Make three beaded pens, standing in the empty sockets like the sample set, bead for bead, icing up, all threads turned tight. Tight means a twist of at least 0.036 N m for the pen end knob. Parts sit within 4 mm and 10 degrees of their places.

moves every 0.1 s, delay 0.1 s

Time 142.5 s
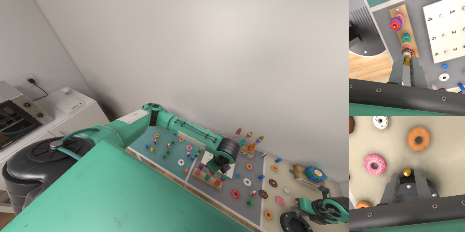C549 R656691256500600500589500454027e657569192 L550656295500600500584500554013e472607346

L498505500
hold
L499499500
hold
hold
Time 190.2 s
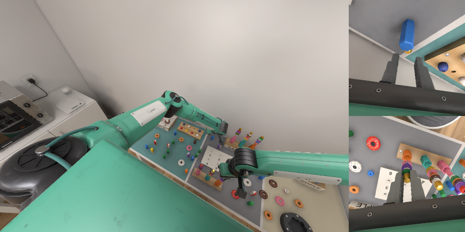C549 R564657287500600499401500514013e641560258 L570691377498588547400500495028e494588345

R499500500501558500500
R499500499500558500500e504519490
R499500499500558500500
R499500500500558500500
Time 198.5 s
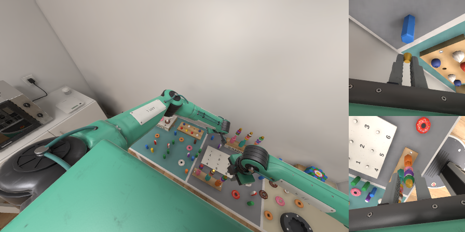C549 R573654288499600500512500401025e644599229 L568685376490588546403501478013e495586346

R555503505 L485472479500462501500e508495497
R555504506500501500500 L484475477500461501500e506497497
R553507505 L484479476500461501500e504500497
R550508505500501499500 L485481476499462500500e503503498
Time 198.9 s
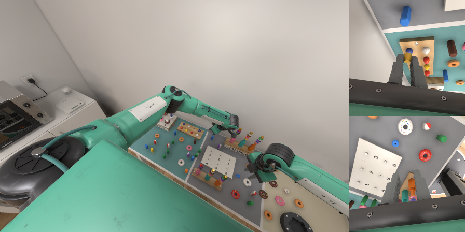C549 R596655291500600500510500401025e650592217 L562673368468588534428500431013e496582347

R543510504 L486484475499462500500e499504499
R533510503 L486485475500462500500e496504501
R521511502 L486486474500461500500e493507502
R511509501 L487487475500462500500e489505504
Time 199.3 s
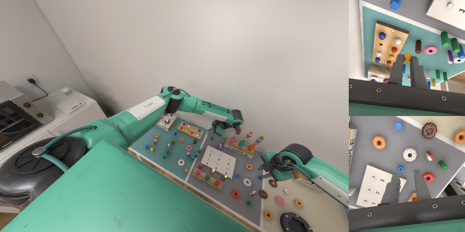C549 R614660293500600499510499400025e652588210 L557666358455588512474500403013e495583347

R503505500 L487488475499462500500
L488489474499461500500
L489489474500461500500
L489490474500462500500
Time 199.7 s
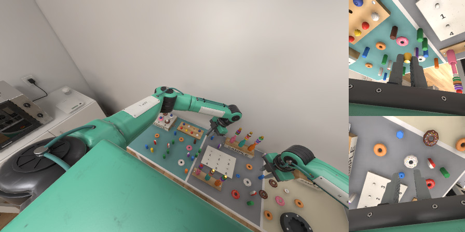C549 R617662293500600500510500400025e652589209 L553661347455588486529500404013e487585350

L489490474500462500500e470508508
L490491474499462500500e468509507
L491491474499461499500e464509507
L490492474500462499500
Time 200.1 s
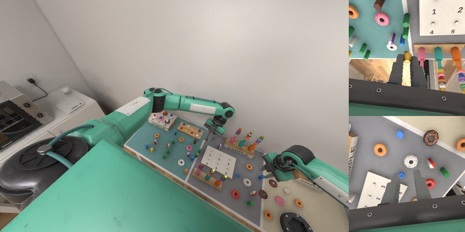C549 R617662293500600500510500400025e652589209 L549658337468588465575500433013e475589353

L490492474500462500500
L490493473499462500500
L489493472499461500500
L488493471500462500500e458505500
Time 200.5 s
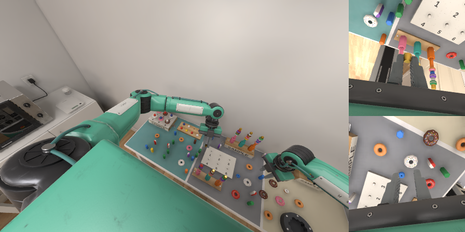C549 R618662293500600500510500400025e652589209 L546655326492588454598500482013e458593355

L487493470500462500500
L487494469499464499500
L486496470499470499500
L486497472500478500500
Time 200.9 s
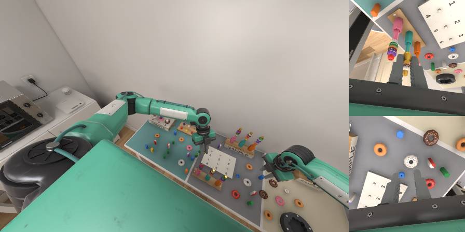C549 R618662293500600500510500400025e652589209 L541652313517588456594500535013e441596354

L489499477500487500500
L492501484
L495502491
hold
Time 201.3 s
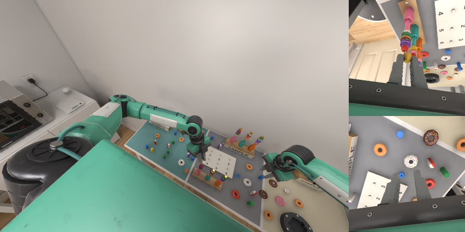C549 R618662293500600500510500400025e653589210 L537652304526588461584500554013e433598352

L499499499
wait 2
L500500498
L502501496
L503502494
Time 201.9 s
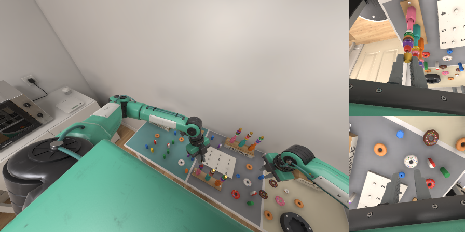C549 R618662293500600500510500400025e653589209 L537652303526588461584500554013e433599352

L502502495
L502502495
L501502495
L500503497
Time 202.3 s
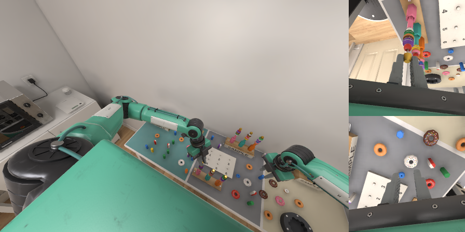C549 R618662293500600500510500400025e652589209 L538653301526588461584500554013e435600352

L500505499
L499506499
L499505499
L499503500e501498501
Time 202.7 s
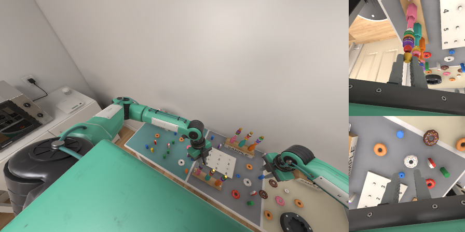C549 R618662293500600500510500400025e652589209 L538655301526588460584500554013e436601351

L499501500
L499499499
L499499499
hold
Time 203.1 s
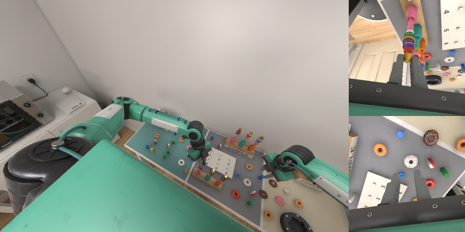C549 R618662293500600500510500400025e652589210 L538656301526588460584500554013e436601351

hold
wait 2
L499499500500500500512e500504498
Le500504498
hold
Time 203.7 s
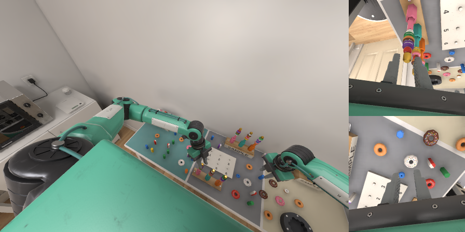C549 R618662293500600500510500400025e652589209 L538656301525588460584500554025e436601351

hold
L499500500501500501500
L499500500505500503500
L499501500509500505500
L498501500513500508500
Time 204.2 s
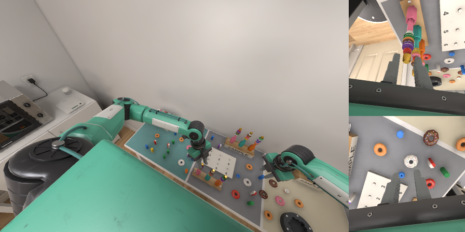C549 R618662293500600500510500400025e653589209 L538656301524590463584500554025e437601351

L498501500515500510500
L498500501516500510500
L498501501515500509500
L497500501514500509500
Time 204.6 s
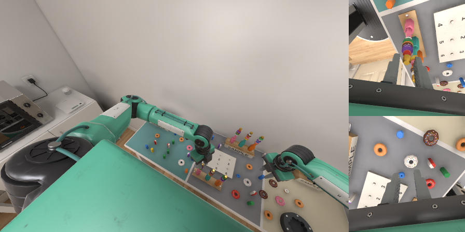C549 R618662293500600500510500400025e652589209 L538657301512598481584500554025e448599353

L498499501512499507500e527492502
L498499501509499505500
L498500500505500503483
hold
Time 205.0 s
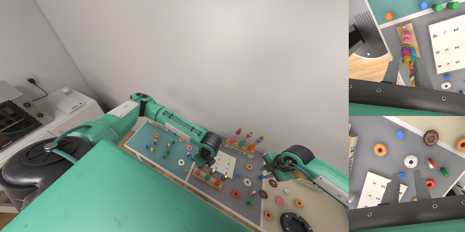C549 R618662293500600500510500400025e652589210 L537657302501600499584500554025e459596354

hold
L498499500500500500500
L499500500500503500500
L499500500500514501500
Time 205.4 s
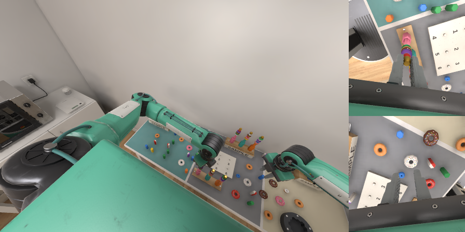C549 R618662293500600500510500400025e652589209 L537657302500600500584500554013e460596354

L498500500500528501500
L498501500500543500500e505483506
L498500500500554500500
L499500499500558500500
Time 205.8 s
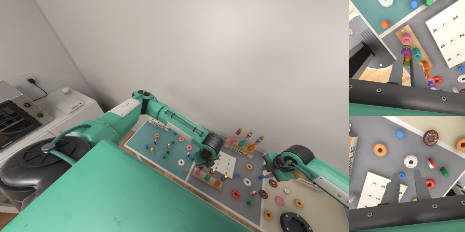C549 R618662293500600500510500400025e652589210 L537657302500600500598500520013e461592355

L499500499500559500500e508478506
L499500499501560500500
L499500499501560500500
L499500499500560501500e510478504
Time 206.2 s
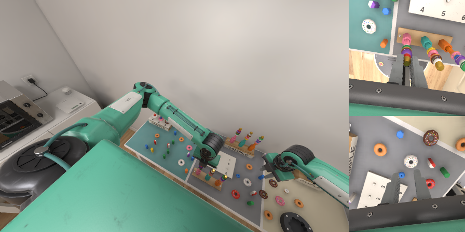C549 R618662293500600500510500400025e652589210 L537657302500600500574500432013e466581358

L499500500500559501500
L498500500500559500500
L498500499500560500500e509479502
L498500499501559500500
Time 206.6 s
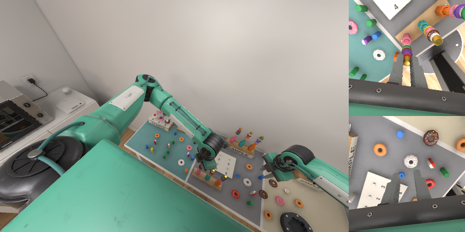C549 R618662293500600500510500400025e652589210 L537657302500600500509500400013e468575359

L499500499501559500500
L499500499500559500500e511481499
L499500499500560500500
L499500500501559500500
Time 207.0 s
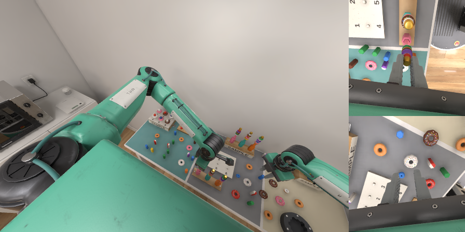C549 R618662293500600500510500400025e652589210 L537657302500600500431500428013e473566359

L499500500501559500500
L499500499500559500500e510482498
L499500499500559500500
L499500500500560500500
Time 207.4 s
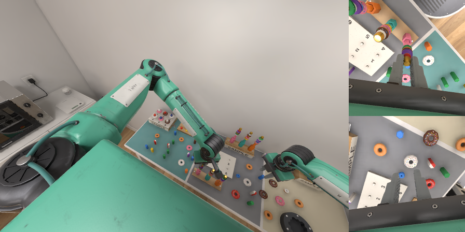C549 R618662293500600500510500400025e652589210 L537657302500600500401500514013e478557358

L498500499500560500500e511482496
L499500499500559500500
L499500499501559500500
L499500499500559500500
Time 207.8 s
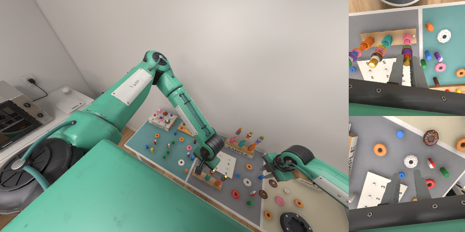C549 R618662293500600500510500400025e652589210 L537657302500600500437500578013e482551357

L498500499500559500500
L498500499500559500500e509485495
L499500500500555500500
L499500499500543500500
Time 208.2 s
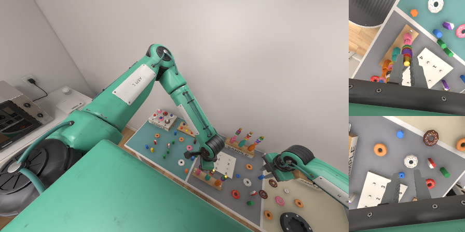C549 R618662293500600500510500400025e652589210 L537657302500600500517500599013e486545355

L499500499500528500512
L498500499500514500500
L499500500
L499499500
